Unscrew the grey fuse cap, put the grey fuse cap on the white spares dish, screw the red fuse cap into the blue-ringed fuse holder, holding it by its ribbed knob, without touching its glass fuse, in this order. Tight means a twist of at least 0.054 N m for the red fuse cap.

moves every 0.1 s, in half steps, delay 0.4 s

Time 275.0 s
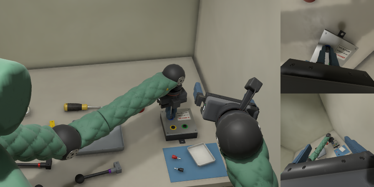C541 R546675451501531595597522492110e581762339 L530823583500600500582500557013e434773500

L494500499500402500510e506492505
L494500499500440500507
L494500497500480502500
hold
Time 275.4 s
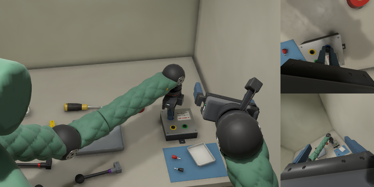C541 R546675451501531595597522492110e580762339 L530823583500600500515500599013e434773500

hold
hold
hold
hold
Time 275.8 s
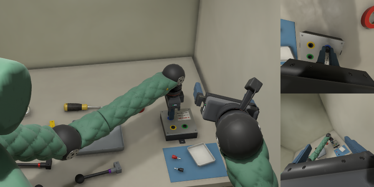C541 R546675451501531595597522492110e580762339 L530823583500600500487500599013e434773500

L500500500500508500500e499490514
L502500500500548500500e471472549
L500498500500588500500e446448581
L494500501500606500500e448438583
